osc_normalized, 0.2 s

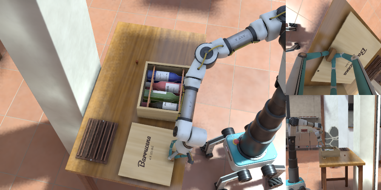R 600 120 37, 31 -13 -94, 86 -38 34, 10, tips 0 -25 198, 3 3 199, -4 3 199. Base. Camera 816 691 1611, -8 -52 -85, -98 19 -3

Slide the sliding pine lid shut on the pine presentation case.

[0.001, -0.002, 0.020, 0.000, 0.000, 0.000, 0.45, 0.000, 0.022, -0.016, -0.021, -0.010, -0.022, 0.017, -0.010, -0.022, 0.000, 0.000, 0.000]
